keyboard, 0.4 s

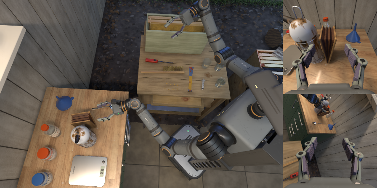R 172 801 740, -77 34 -54, -58 -73 36, 70. L -245 1015 309, -95 25 -18, -16 9 98, 80. Camera 1207, 0 92 39, 100 0 0

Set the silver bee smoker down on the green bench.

L> d21 r10 w3
